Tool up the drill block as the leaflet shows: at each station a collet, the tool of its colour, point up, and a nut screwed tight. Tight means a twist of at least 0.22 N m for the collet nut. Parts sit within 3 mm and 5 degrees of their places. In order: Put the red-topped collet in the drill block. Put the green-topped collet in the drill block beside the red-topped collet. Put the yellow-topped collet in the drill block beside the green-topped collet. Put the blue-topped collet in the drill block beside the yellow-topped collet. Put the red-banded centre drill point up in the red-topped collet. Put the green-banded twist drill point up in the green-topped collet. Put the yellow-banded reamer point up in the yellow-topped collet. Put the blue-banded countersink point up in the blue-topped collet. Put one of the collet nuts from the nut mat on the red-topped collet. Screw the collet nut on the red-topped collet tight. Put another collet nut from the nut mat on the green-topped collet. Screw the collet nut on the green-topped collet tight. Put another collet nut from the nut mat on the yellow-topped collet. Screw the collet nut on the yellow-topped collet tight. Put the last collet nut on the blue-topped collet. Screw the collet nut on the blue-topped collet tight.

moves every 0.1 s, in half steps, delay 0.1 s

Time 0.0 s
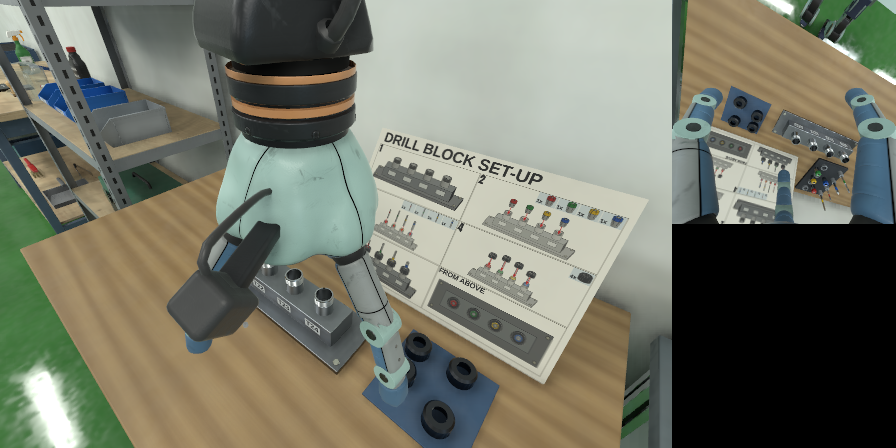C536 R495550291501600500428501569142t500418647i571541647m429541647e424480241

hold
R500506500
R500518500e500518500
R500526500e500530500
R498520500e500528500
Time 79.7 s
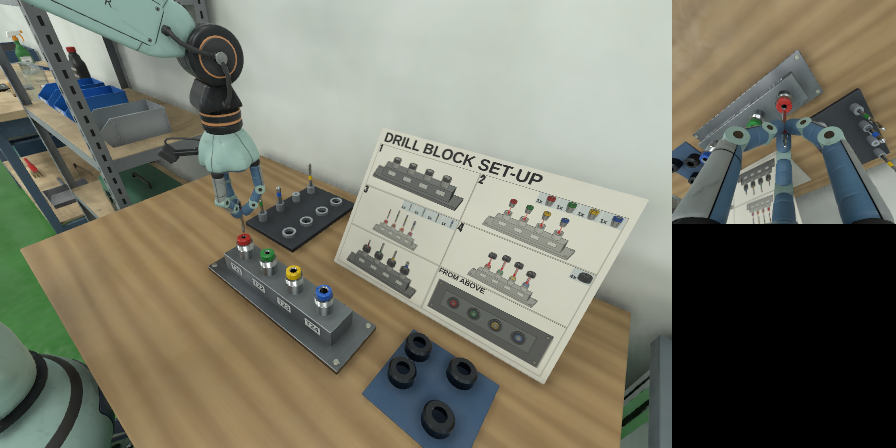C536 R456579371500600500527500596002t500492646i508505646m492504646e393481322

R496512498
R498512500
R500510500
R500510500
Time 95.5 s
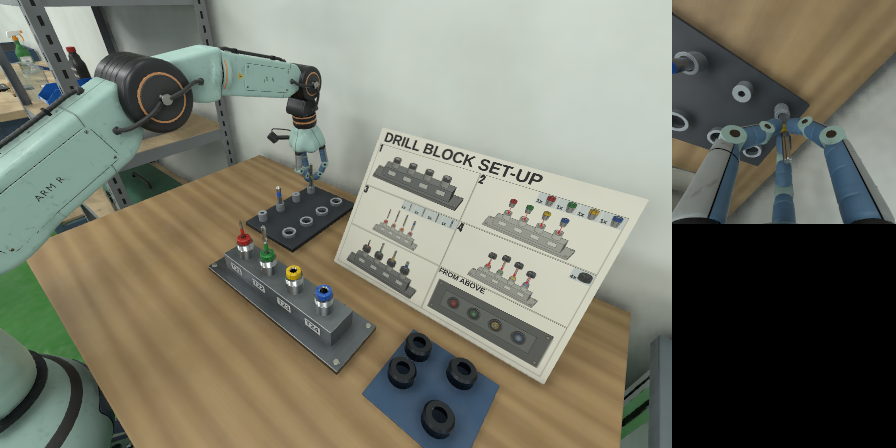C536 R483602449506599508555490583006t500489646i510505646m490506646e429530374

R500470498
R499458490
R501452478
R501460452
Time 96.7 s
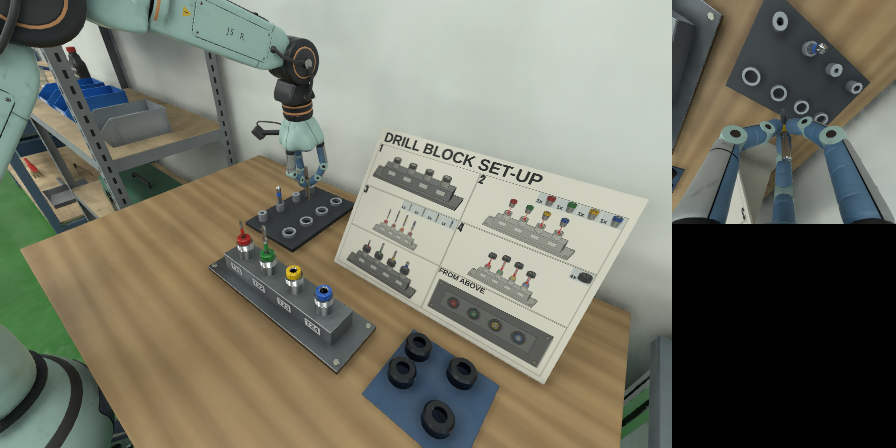C536 R484584406506599508556490582005t500490646i509505646m491505645e418496345

R503478398
R503478398498502502500
R503480398
R503480398
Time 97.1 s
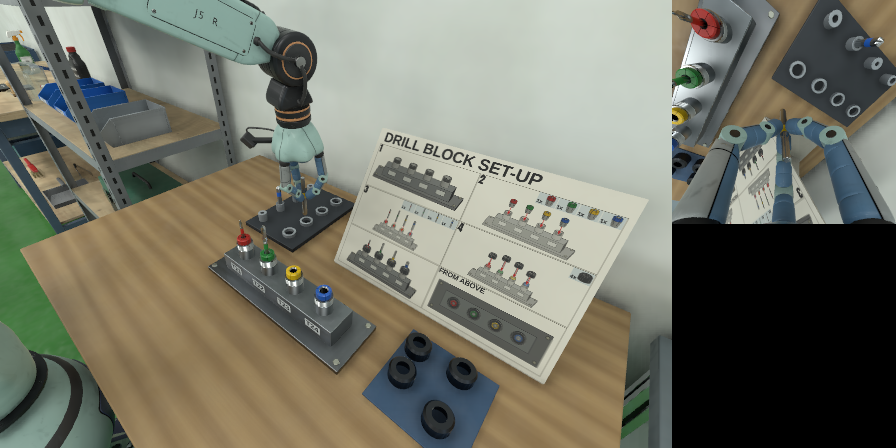C536 R484579383505600508557490582005t500490646i509505646m491505645e412489334

R502478396
R504478396
R505478400
R503482410
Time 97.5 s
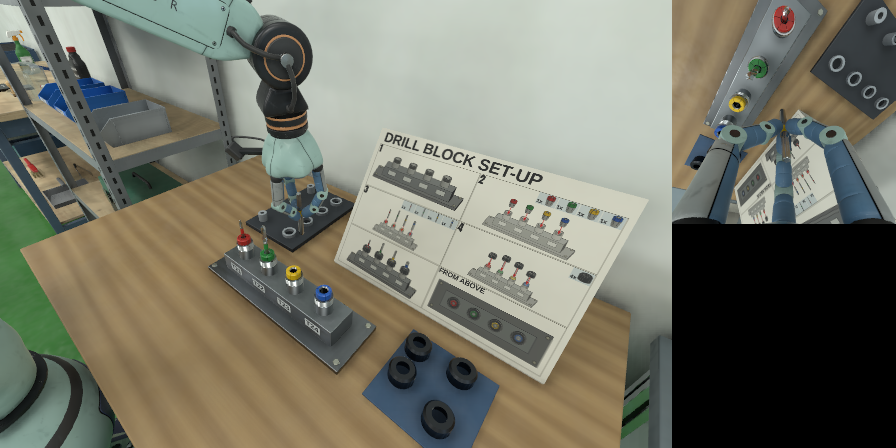C536 R485575361505600508557490582005t500490646i509505646m491505645e405484326

R502488424
R501502446496502500500
R502514470
R501516490t500506497i492495495m507496496
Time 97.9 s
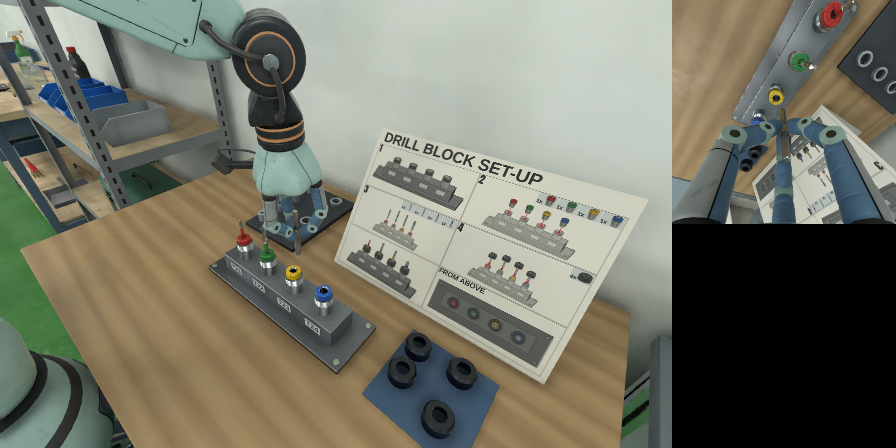C536 R485575348505600507557491582005t500490646i509505646m491505645e403483323

R500510496t500505498i494496497m506497497
R500504500
hold
hold
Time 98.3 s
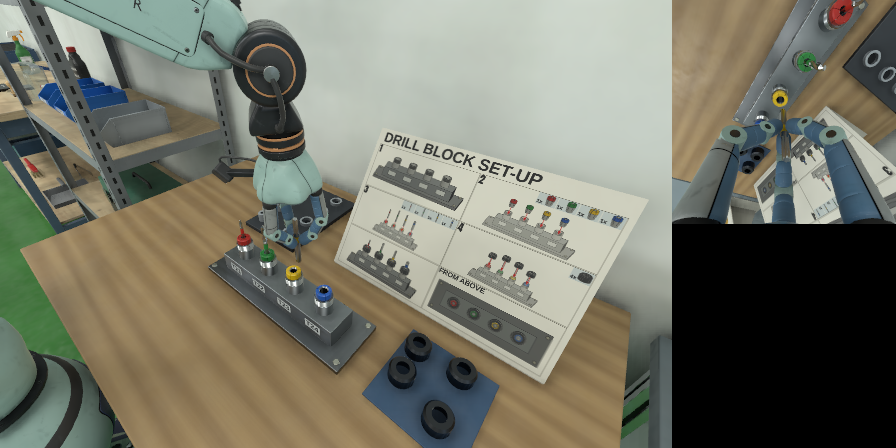C536 R485576348505600506557492582006t500490646i510505646m490505646e403483323

hold
R498502500
R494504498
R492506498
R492508498
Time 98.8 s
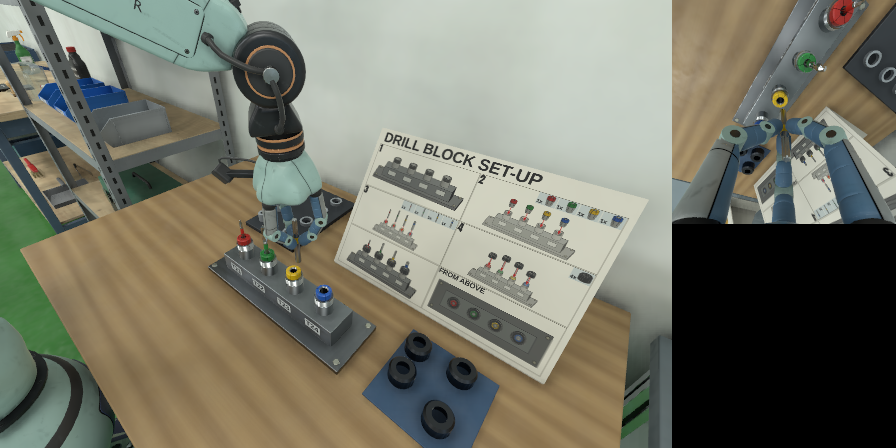C536 R484577348505600506557492582006t500490646i510505646m490505646e403483323

R492508498
R494508498
R496510498
R496512498
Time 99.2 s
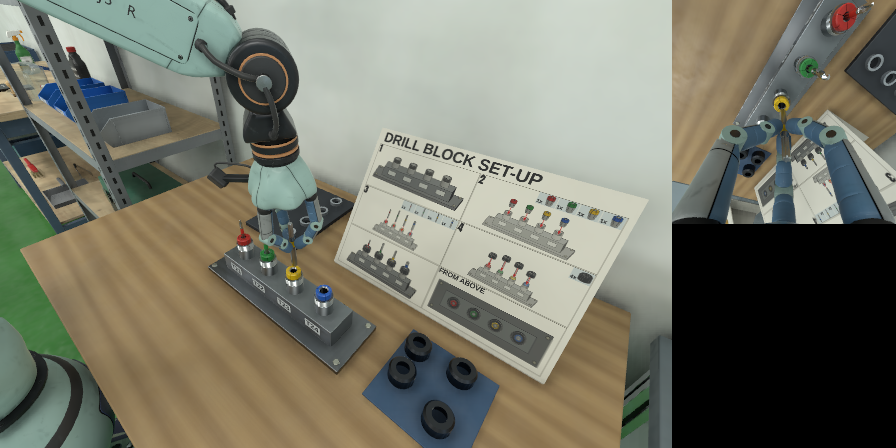C536 R483579348505600506557492582006t500490646i510505646m490505646e402483323

R498512500
R500510500
R500510500
R500510500
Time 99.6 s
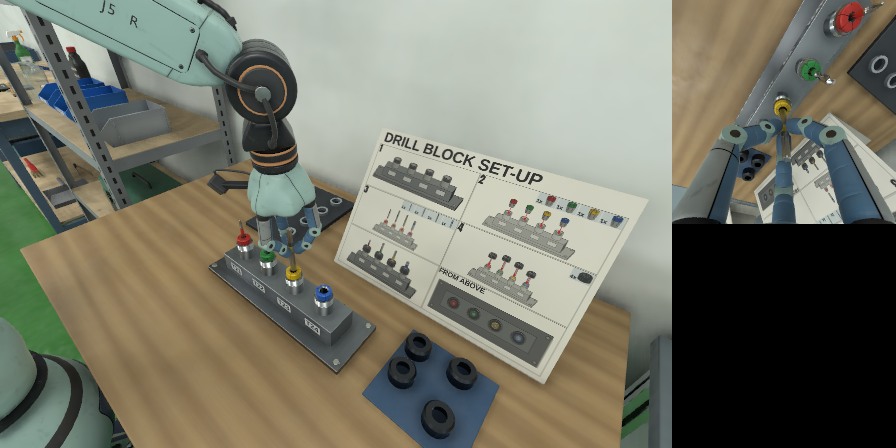C536 R483581347505600506557492582006t500490646i510505646m490505646e403483323

R500512500
R500512500
R500512500
R500510500
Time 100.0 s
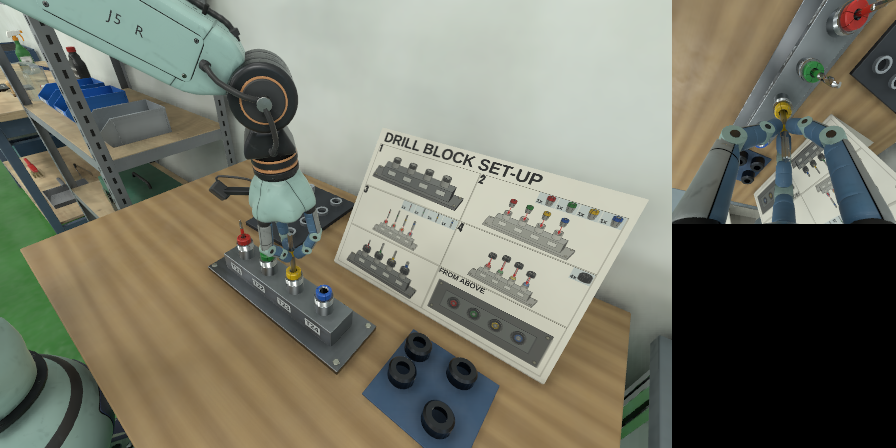C536 R483584347505600506557492582006t500490646i510505646m490505646e404484323

R500510500
R500512500
R500512500
R500512500
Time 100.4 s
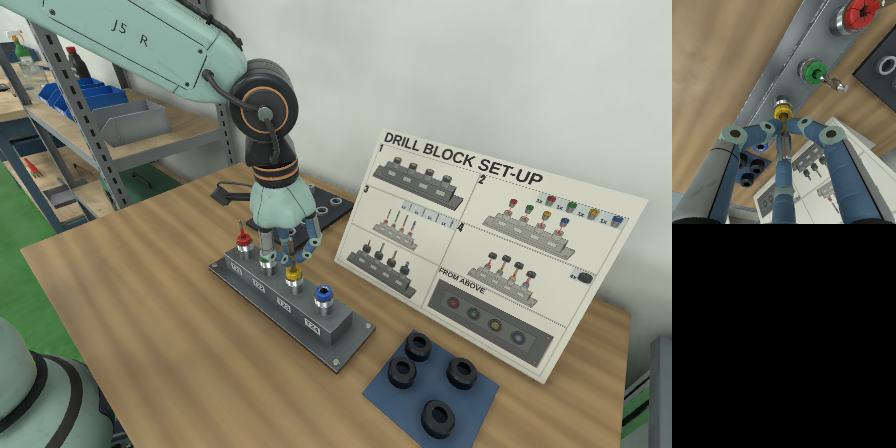C536 R483587347505600506557492582006t500490646i510505646m490505646e405484324

R500510500
R500510500
R500510500t500504498i495496497m504498498
R500508500t500501499i499499499m501499499
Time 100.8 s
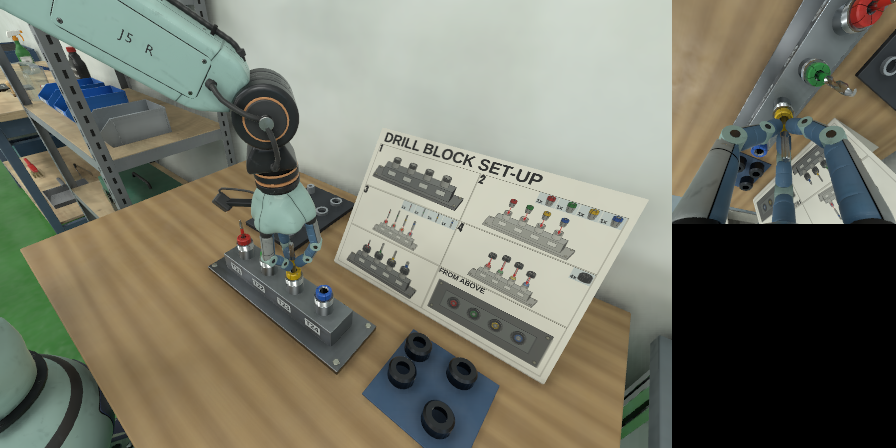C536 R483589347505600506557492582006t500490646i510505646m490505646e406484324

R500504500t500499500i501501500m499501500
Rt500497500i503502500m497502500
Rt500494500i505503500m495503500
R500500500t500493500i506504500m494504500
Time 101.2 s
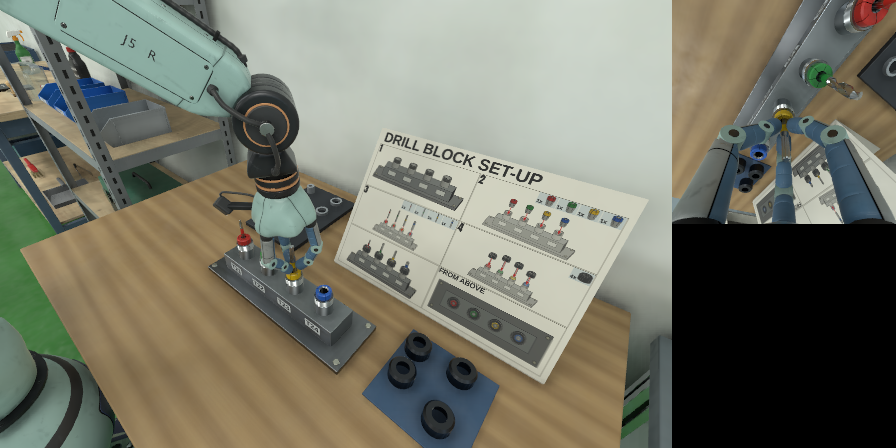C536 R483590347505600506557492582010t500487646i512507646m488507646e406485324

Ri504503500m496502500
Rm498501501
R500490500
R500474500
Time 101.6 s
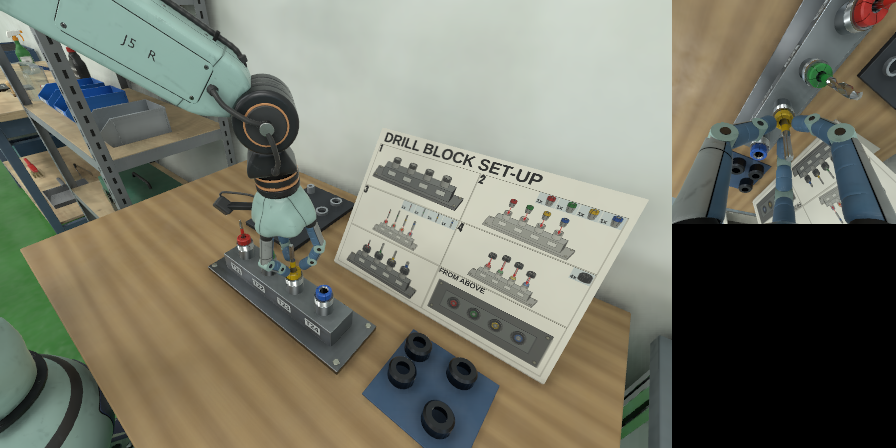C536 R483590347505600506557492582022t500481646i516510646m484509646e406484324

R500454500
R498438500
R499440510
R495456524
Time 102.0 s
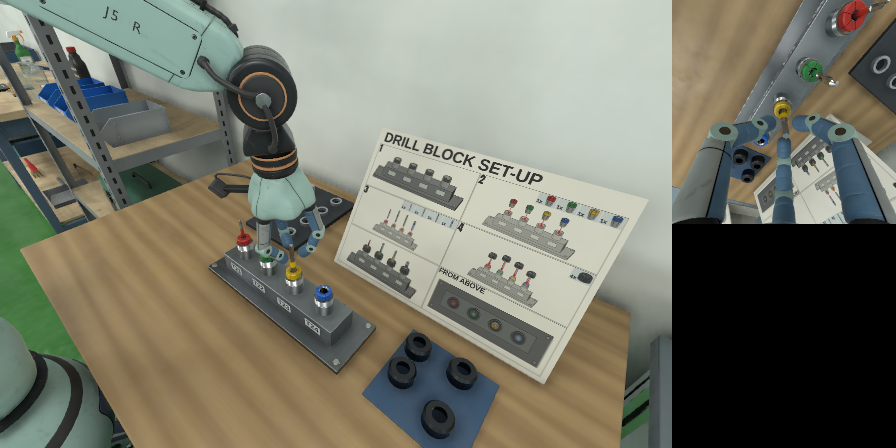C536 R482579348506600506557492582022t500481646i516510646m484509647e401483323

R489480549
R484498571498500502500
R479510589
R477514599498500502500
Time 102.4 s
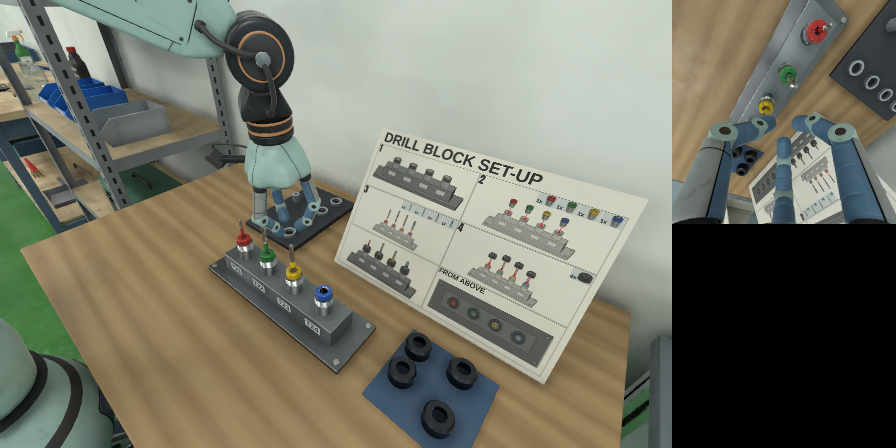C536 R480575360505600505557493582022t500481646i516510646m484509647e402483325

R475516603498500504500
R476516605
R477514603498500502500
R477514603
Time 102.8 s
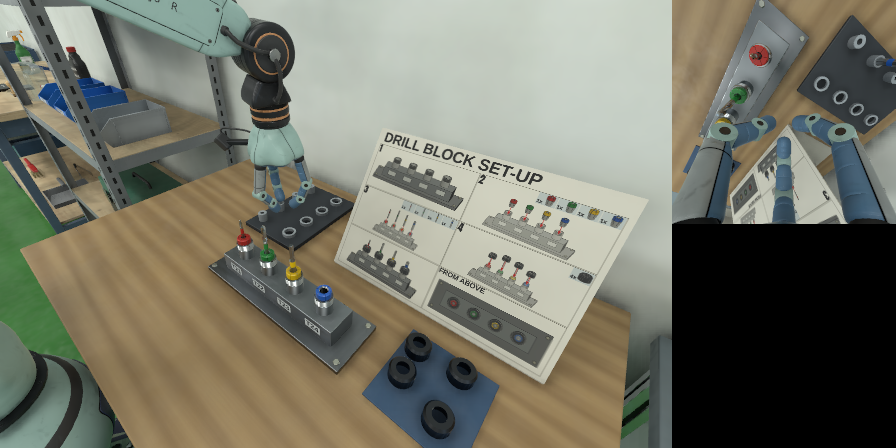C536 R474578382503600503558496582022t500481646i517510646m484509647e407487333

R476516605500498502500
R475516603500498502500
R475516603498500502500
R477516603
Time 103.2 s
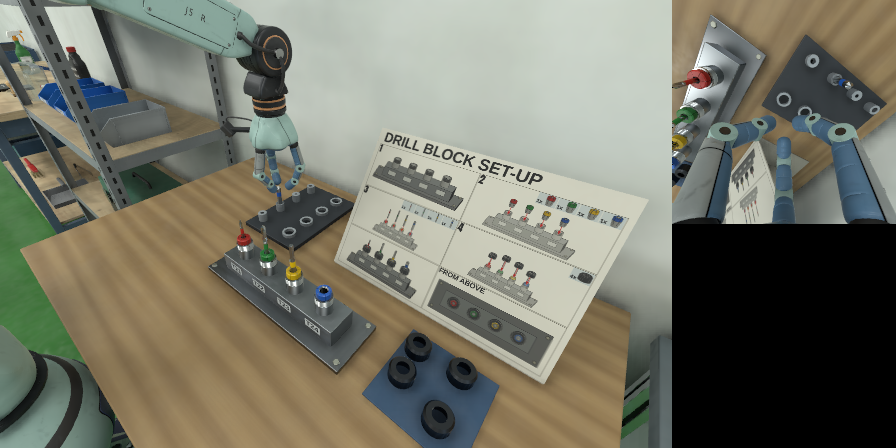C536 R469581405502600501557498582022t500481646i517510646m484509647e412494345

R479520597500500502500
R480526581500500502500
R485534557500500502500
R493536528
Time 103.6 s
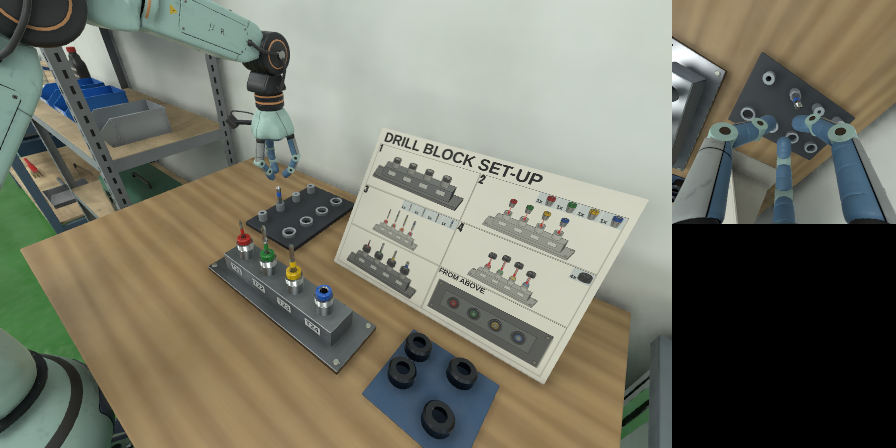C536 R465586424500600500557500582022t500481646i517510646m484509647e416502357

R499528510
R500516502
hold
hold
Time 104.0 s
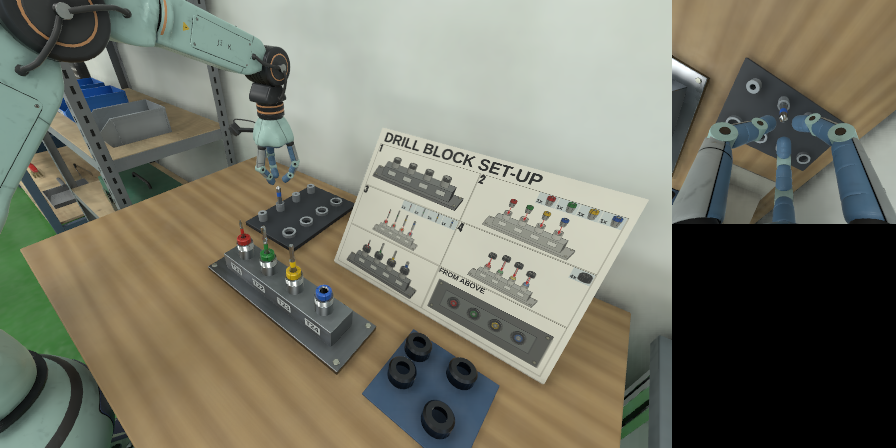C536 R464591426500600500557500582022t500481646i517510646m484509647e417504358

R500500498
hold
hold
R500510500
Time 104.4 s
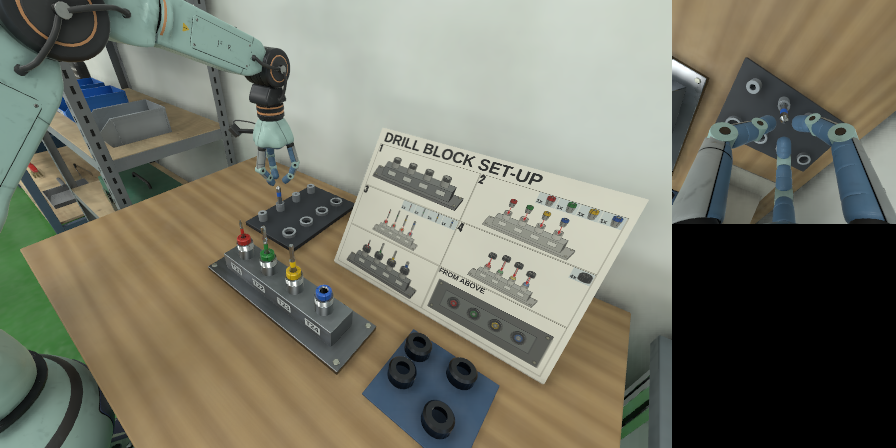C536 R464592426500600500557500582022t500481646i517510646m484509647e416504358

R500522500
R500532498
R500538498
R500534500
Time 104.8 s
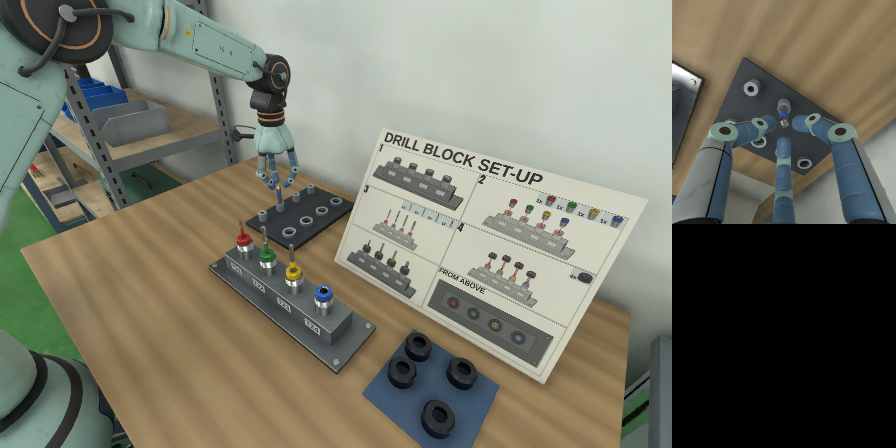C536 R464597426500600500557500582022t500481646i517510646m484509647e417505359

R500526500t500504500i496497500m504498500
R500518500
R500510500t500504500m505497500
R500504500t500504500i496498500m505497500
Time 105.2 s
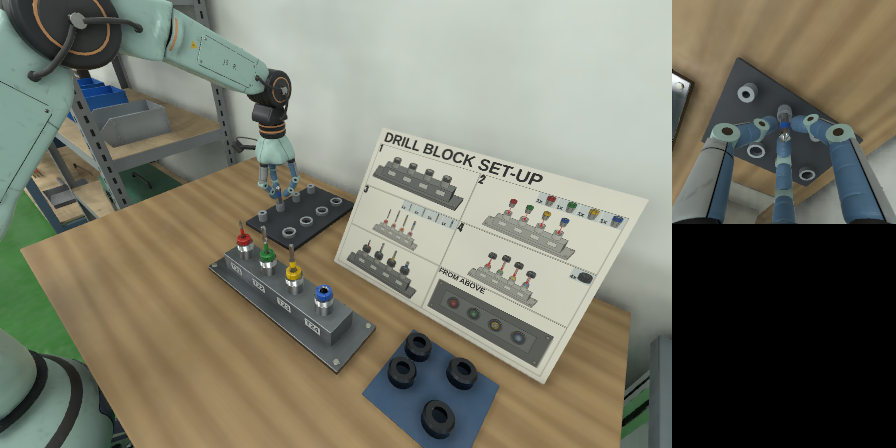C536 R464602426500600500557500582015t500484646i514508646m486508647e418506360

Rt500504500i496498500
Rt500501500i498499499m502499499
Rt500504498i494497497m506496496
R500498500t500507496i491494494m510494494
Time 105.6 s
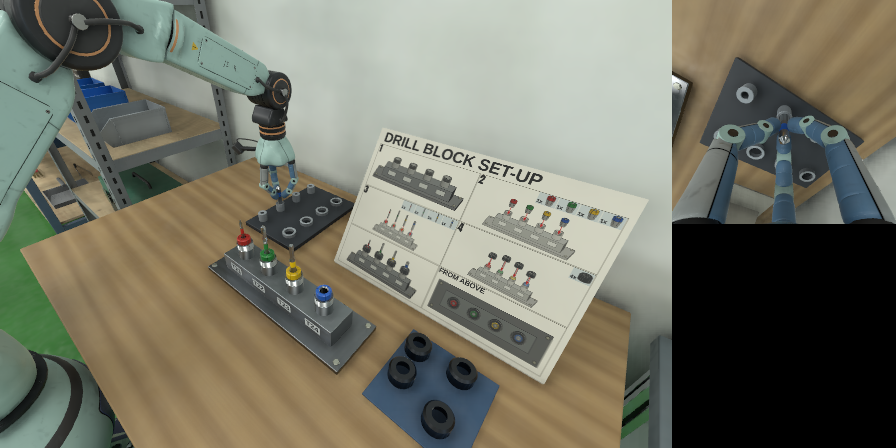C536 R464602426500600500557500582010t500487647i511507647m489506647e418506360

R500484500t500508496i490494494m510494494
R502466498
R505456490
R511452475m509495495
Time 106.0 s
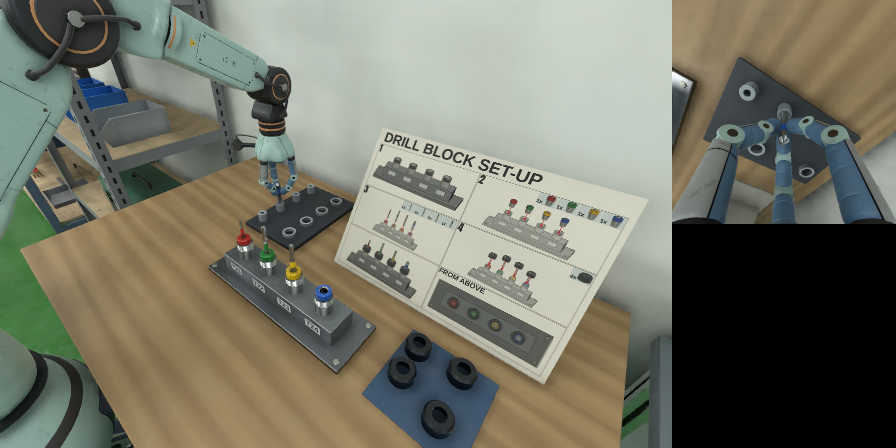C536 R464598426500600500557500582007t500488646i510506646m491505646e417504359

R521460447
R530470420
R537476406
R539476400
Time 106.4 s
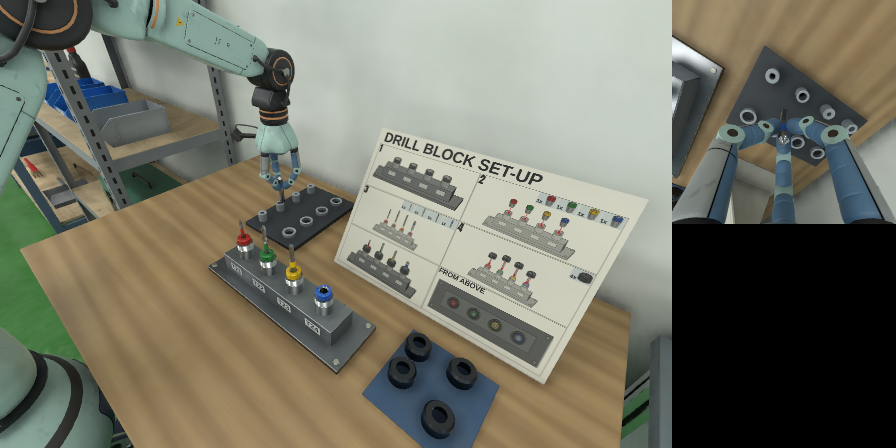C536 R469590413500600501557500582007t500488646i510506646m491505646e416497349

R539478400
R539478400
R541476400
R541476398
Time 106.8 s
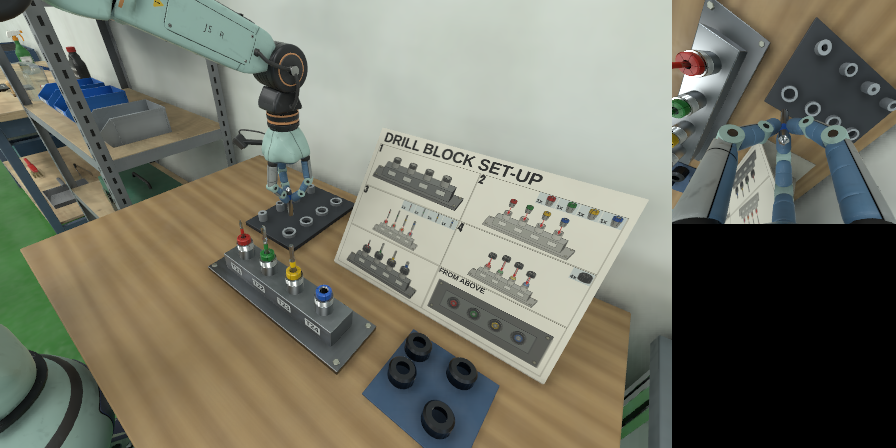C536 R478585391500600501557499582007t500488646i510506646m491505646e414492338

R541478398
R541478400
R541478400
R541476400
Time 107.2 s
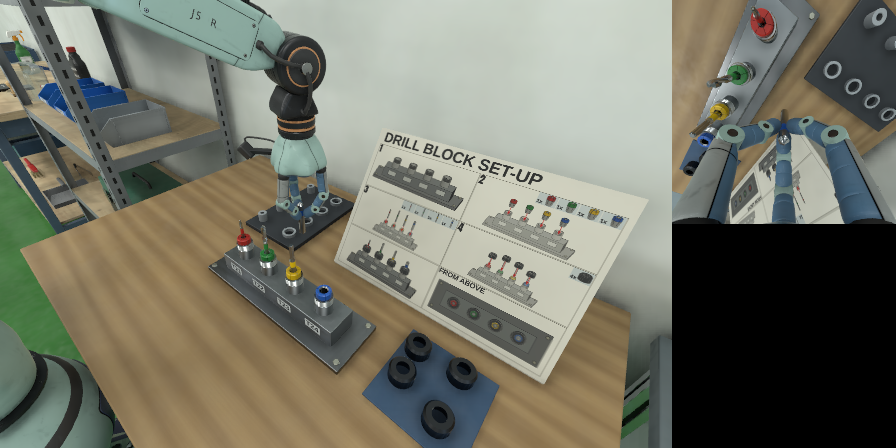C536 R487580369500600501557500582007t500488646i510506646m491505646e414489331

R539478398
R539478400
R537480410
R532486422
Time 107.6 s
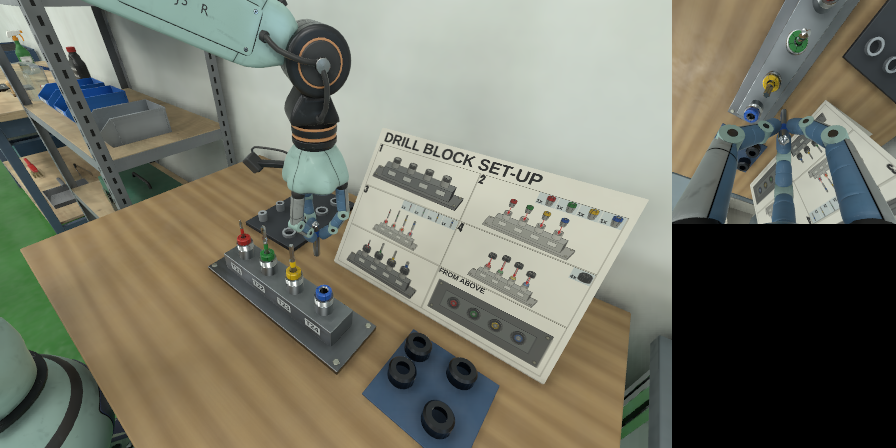C536 R495575347500600500557500582007t500488646i510506646m491505646e415488325

R521502447
R512514469
R505516488
R502510496
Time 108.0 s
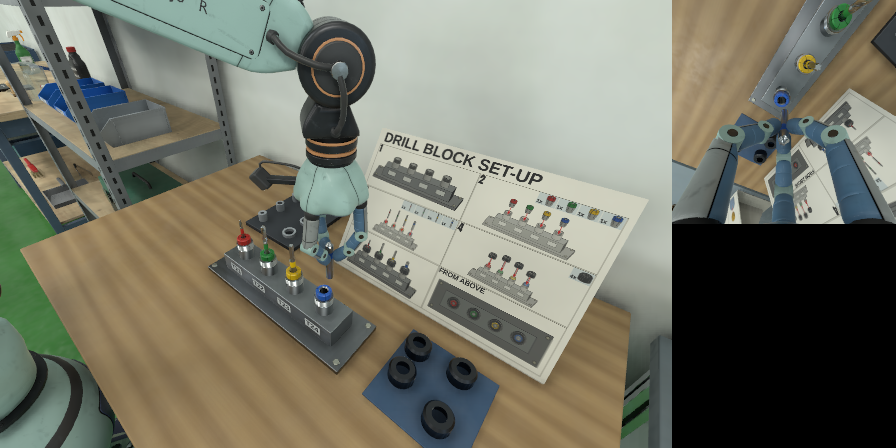C536 R499576337500600500557500582007t500488646i510506646m491505646e417489324

hold
hold
hold
R498502500
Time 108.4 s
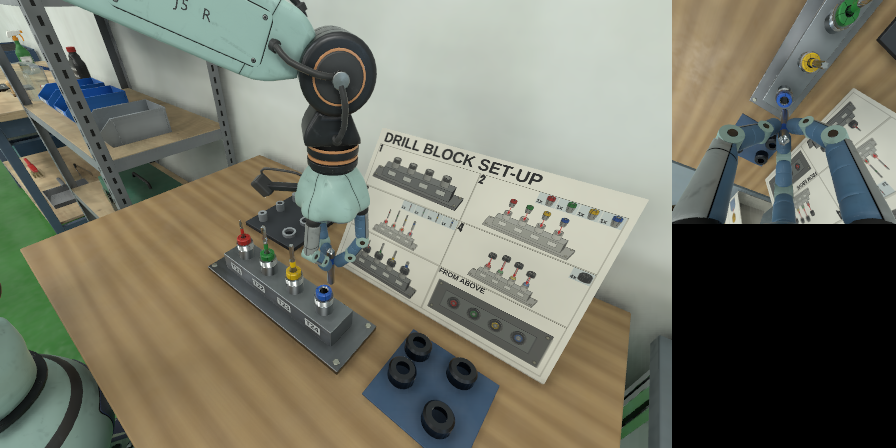C536 R499577336500600500557500582007t500488646i510506646m491505646e417489324

R494504500
R492506500
R490506501
R492506500i492494495m509496495
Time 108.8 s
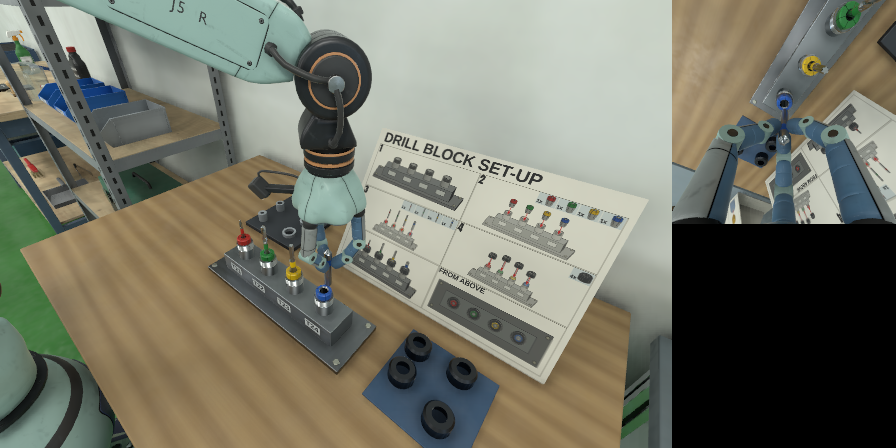C536 R498578336500600500557500582007t500488646i510506646m491505646e416488324

R492508500
R494510500
R496510498
R498510498
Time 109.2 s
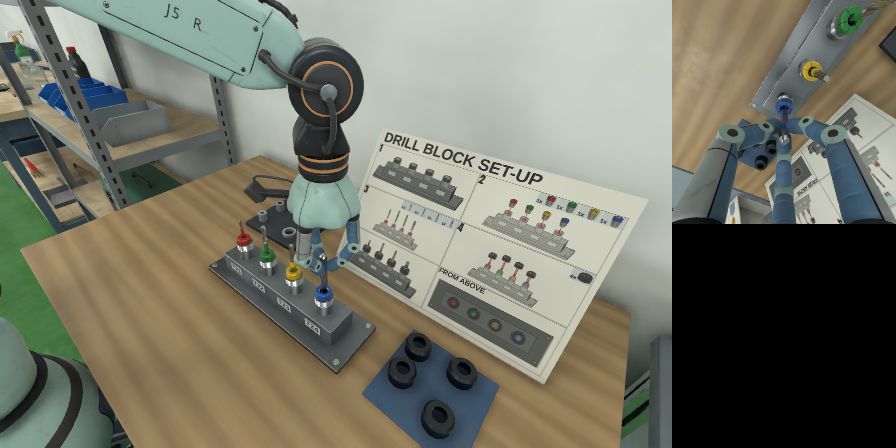C536 R496580336500600500557500582007t500488646i511506646m491505646e416488324

R500510500
R500512500
R500512500
R500512500
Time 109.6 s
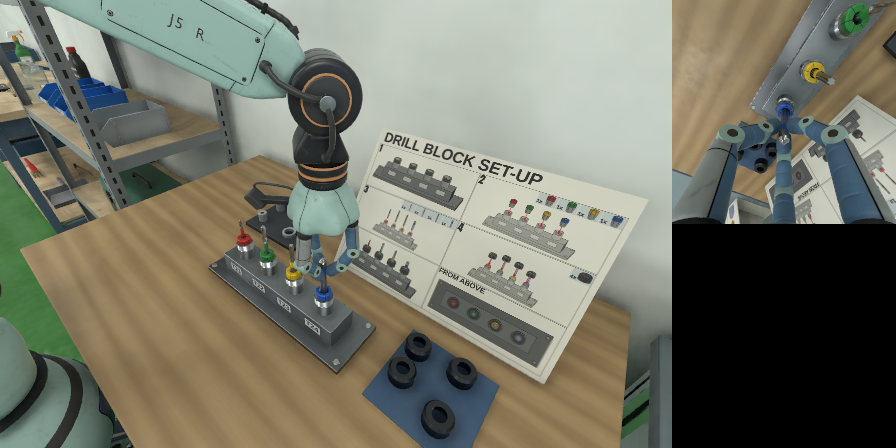C536 R496583336500600500557500582007t500488646i511506646m491505646e417488324

R500510500
R500510500
R500510500
R498512500t500508496m508495496
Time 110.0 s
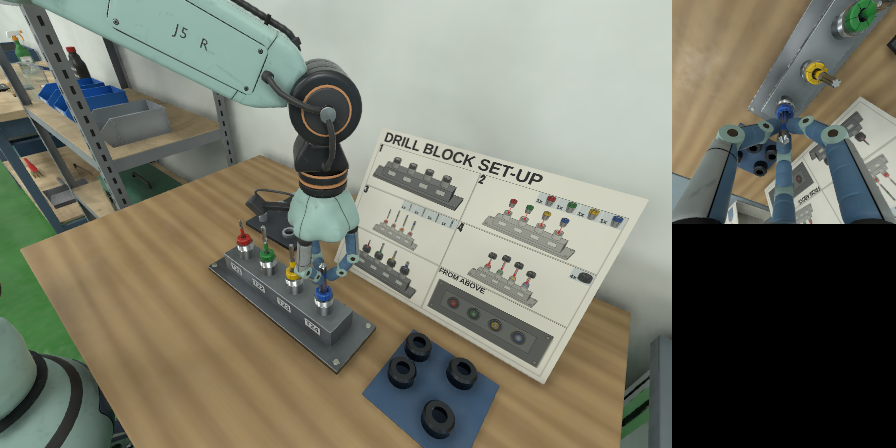C536 R496585336500600500557500582007t500488646i511506646m491505646e417489324

R498512500
R500510500
R500510500
R500512500
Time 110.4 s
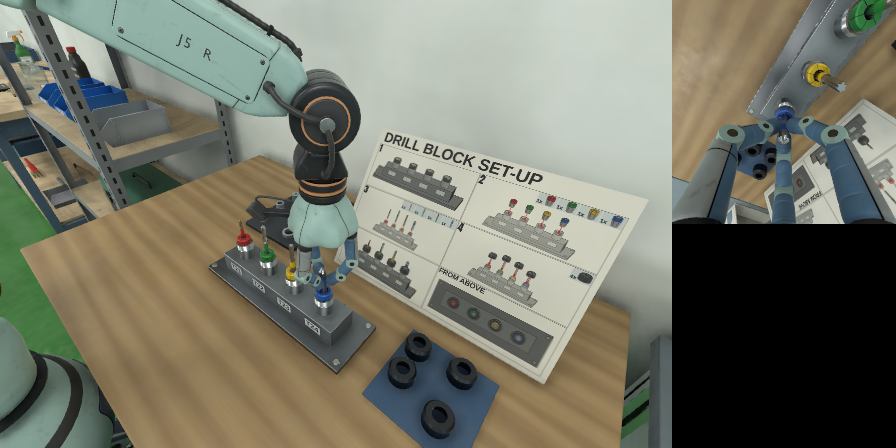C536 R496588336500600500557500582007t500488646i511506646m491505646e418489324

R500512500
R500510500t500505497i494496497m505497497
R500508500t500501499i499499499m501499499
Rt500498500i501501500m499501500
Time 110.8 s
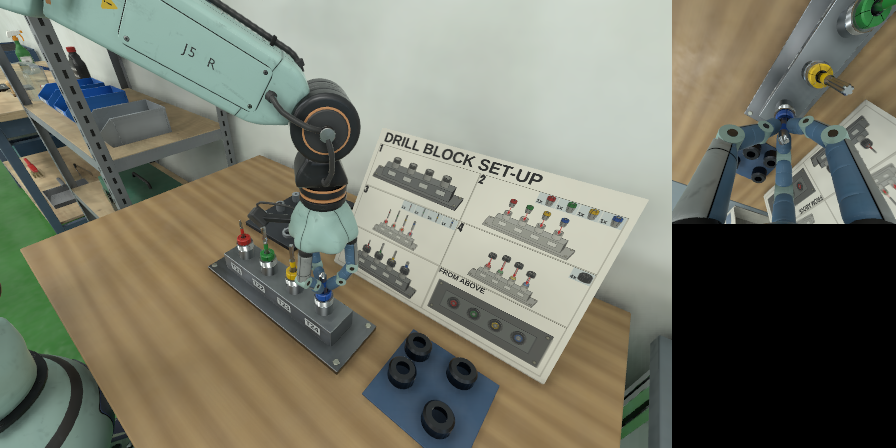C536 R496590336500600500557500582008t500487646i511506646m490505646e419490324

Rt500496500i503502500m497502500
Rt500494500i506503500m493504500
Rt500494500i506503500m492504500
Rt500496501i504502501m495503501
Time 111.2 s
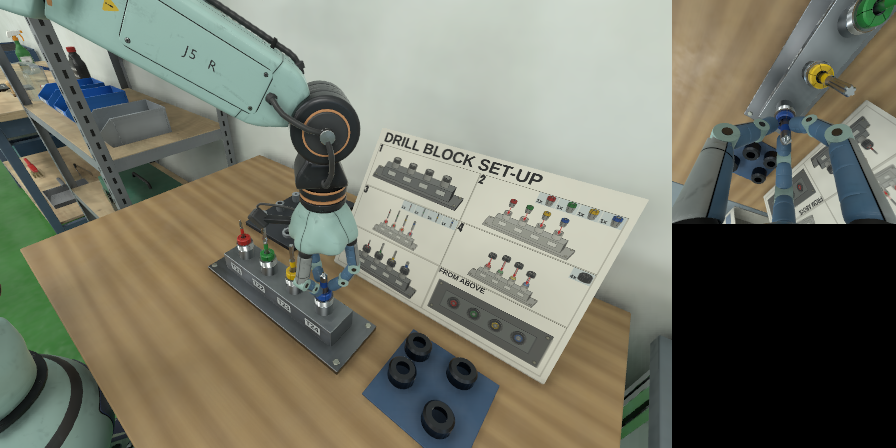C536 R496590336500600500557500582020t500481646i516509646m485509646e419490324

hold
R500488500m499501500
R500472500
R502456500
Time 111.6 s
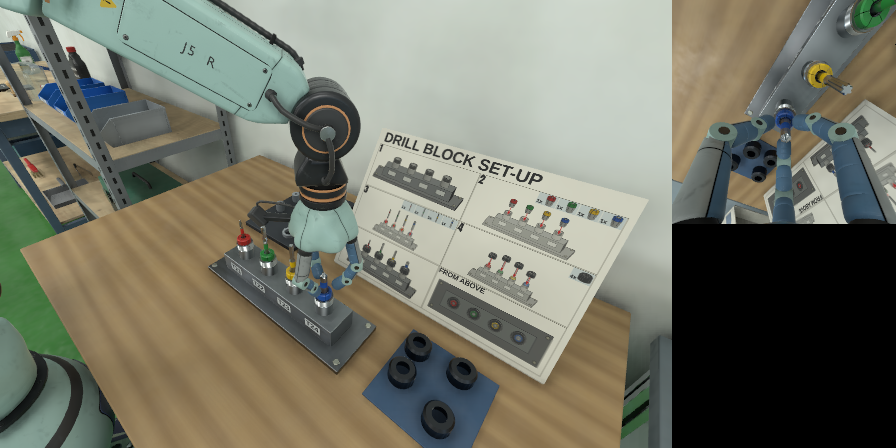C536 R496587336500600500557500582024t500480647i518510647m482510646e418489324

R504446498t500497500i502502500m497501500
R517458487
R533480476500498500500t500496500i504503500m496502500
R550508465t500495500i505503500m495503500
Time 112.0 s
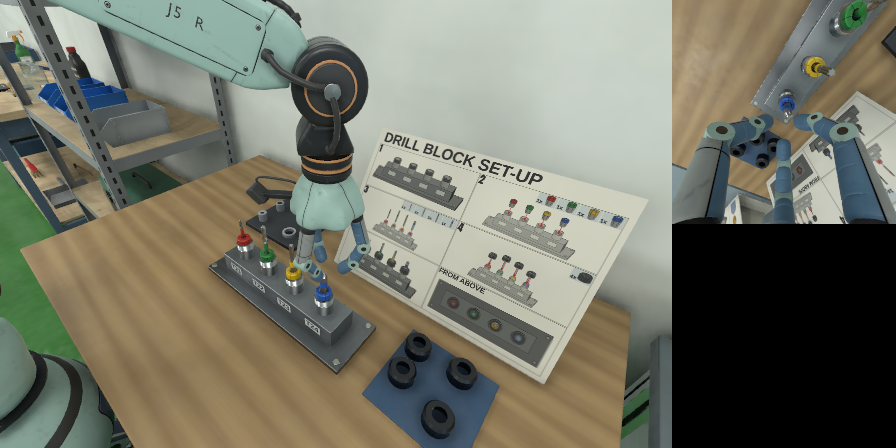C536 R500579334500600500557500582030t500477647i520512647m480511646e418489323

R562528457500498500500m497502500
R570542452500498500500t500492500i507504500m493504500
R571548450500496500500t500496500i504502500m497502500
R571554450t500494500i506503500m494504500
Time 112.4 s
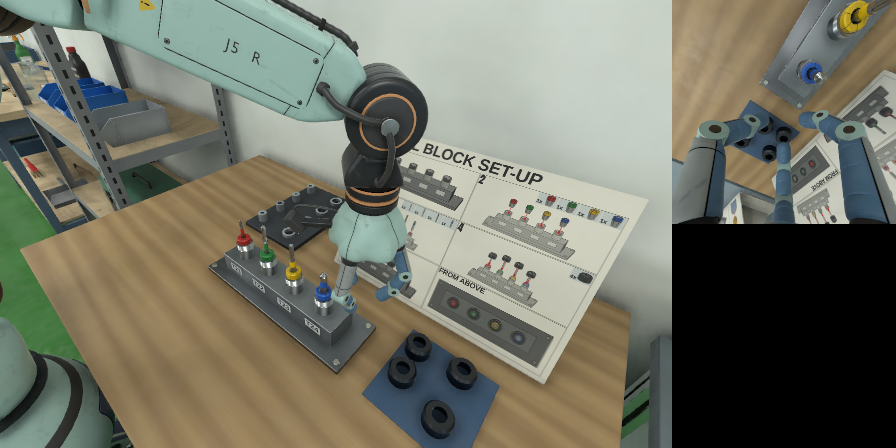C536 R514586324499600500555501583045t500469647i526515647m474515646e432497320

R568558452500498498500
R554562461500498498500m497502500
R540562470500496498500
R523554483
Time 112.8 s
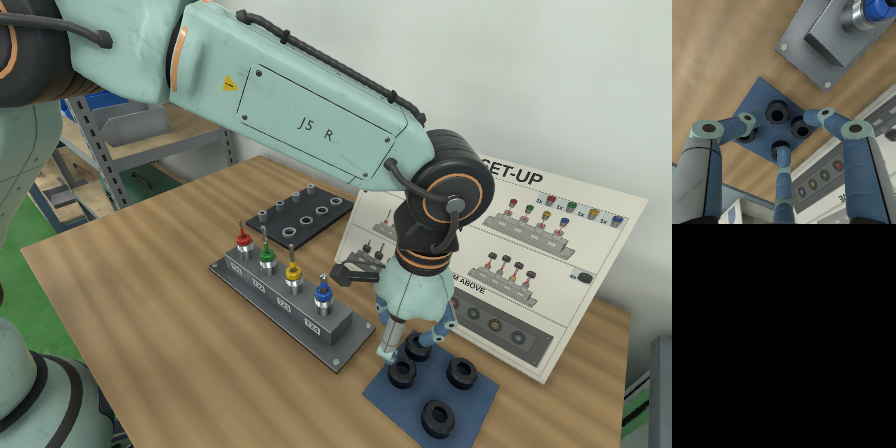C536 R526599315499600500553500585052t500466647i530517647m470517647e445507317

R508542494
R502526500
R500512502
hold
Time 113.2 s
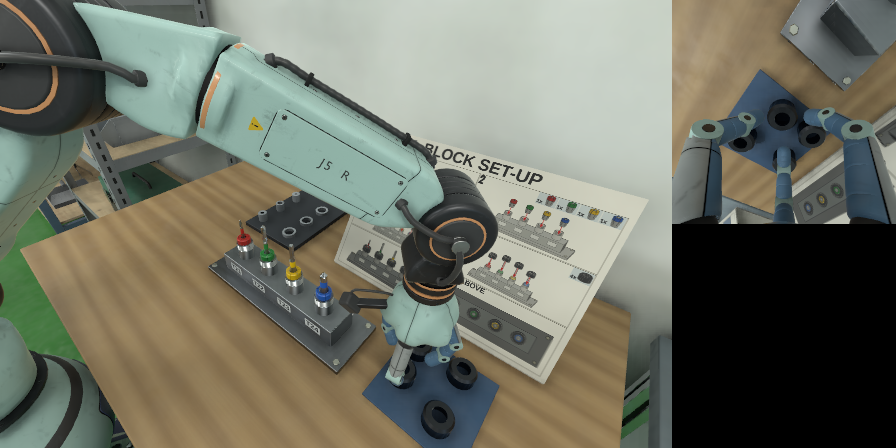C536 R527606314500600500553500585053t500466647i530517647m470517647e448509317

R498502500
hold
R500500500
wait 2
R500506498
R498514496
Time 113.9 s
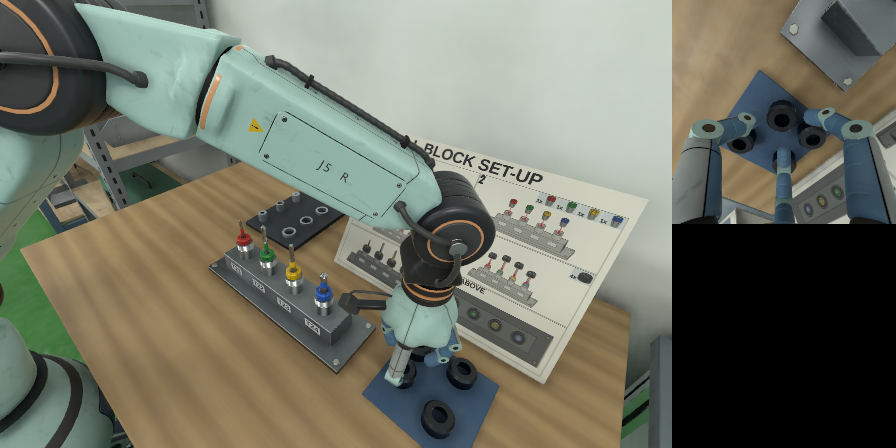C536 R527606314500600500553500585053t500466647i530517647m470517647e448510317

R498522496
R500524498
R500522498
R500516500t500506500i495497500m505497500
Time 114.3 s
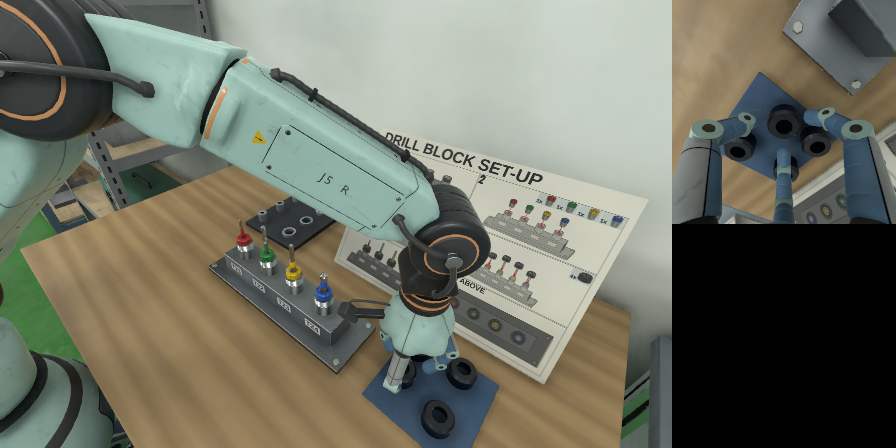C536 R527611314500600500553500585053t500466647i530517647m470517647e449511316

R500510500m509495500
R500506500t500506500i495497500m504498500
Rt500505500i495497500m504498500
Rt500502499i497498499m502499499
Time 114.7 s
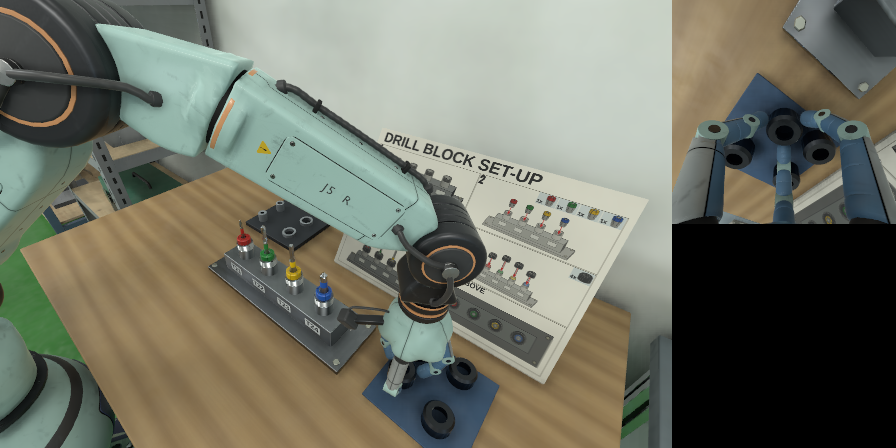C536 R527613314500600500553500585041t500472647i525515647m476514647e449512317

Rt500506498i492495497m508495497
R500502500i491495496
R500498500t500508497i489494495m510494496
R498484500500498500500t500510497i488493495m511494496
R498466502500492500500t500510496
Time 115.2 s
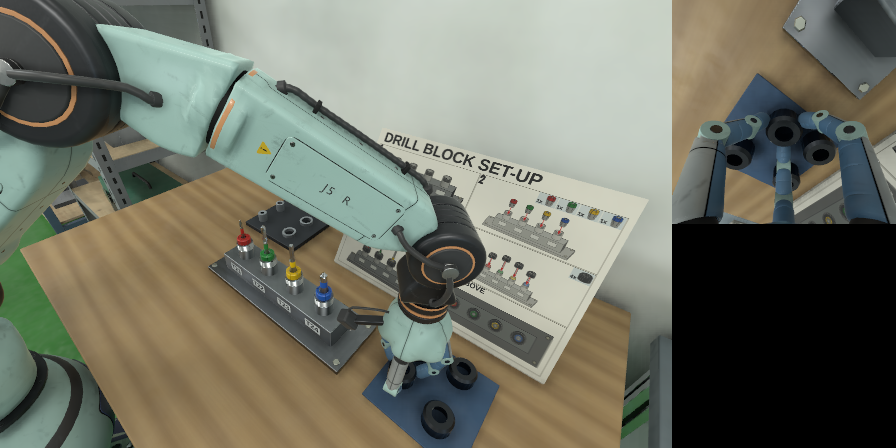C536 R527612314500600500553500585036t500473646i523514646m478512646e449511317

R494444504500478500500
R488428509500464500500i488492495m512494495
R477420517500454500500t500511496i486491494m514493494
R467418528500448500500t500512495i484489493m515491493
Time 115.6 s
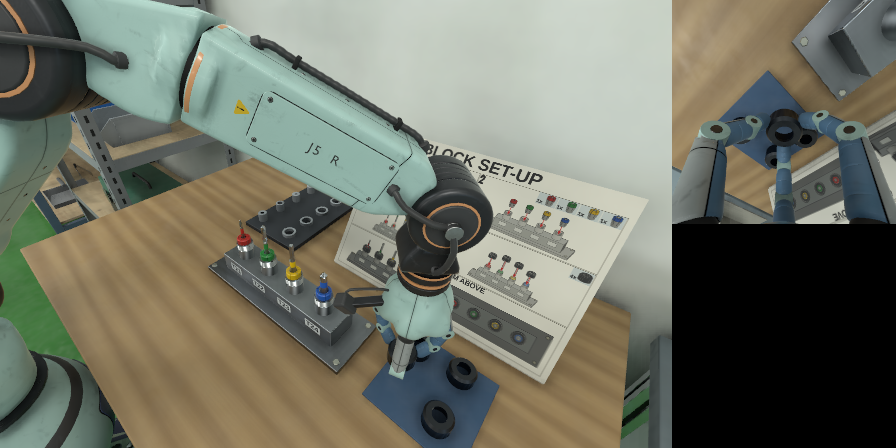C536 R524597316500600500531500595036t500474646i523514646m478513646e443505317

R456426536500446500500t500513495i483489492m516491492
R448436543500448500500
R439444549500446502500
R431450556500444502500
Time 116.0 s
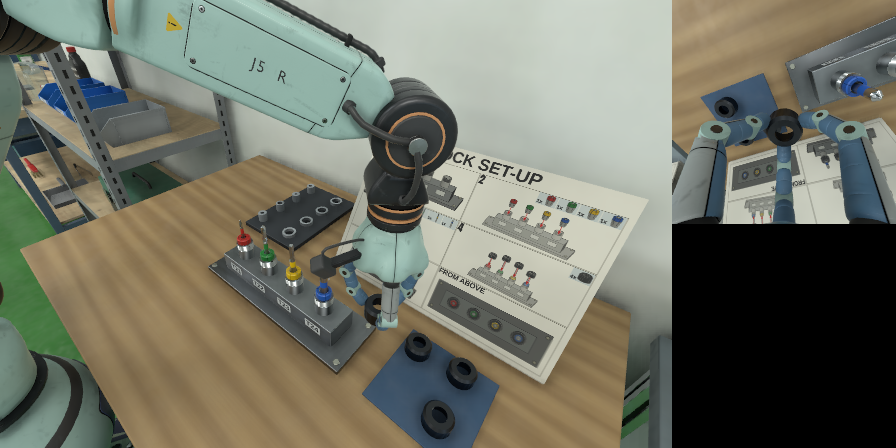C536 R513583325501600500491501600036t500474646i524513646m479512646e430495321

R425456560502442502500
R421464562502440502500
R417472564500440502500
R417476566500440500500
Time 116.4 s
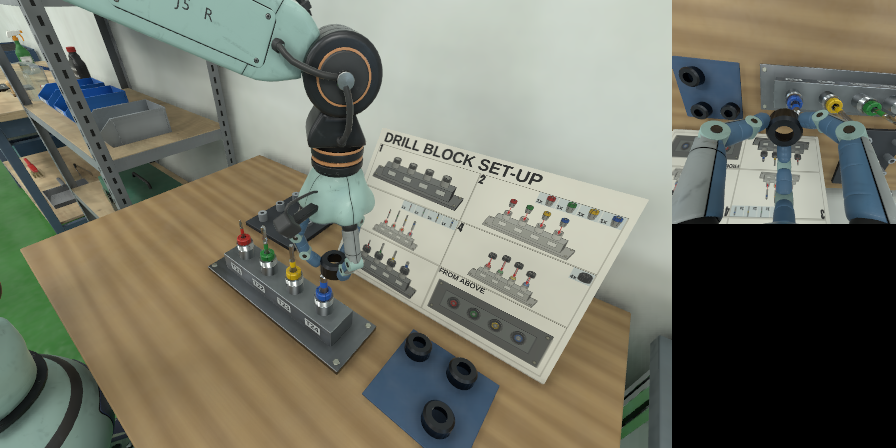C536 R496575338500600500449500586036t500474646i524513646m479512646e414487324

R416478569500440500500
R415482567500440502500
R417482566500440502500
R418482568502440502500
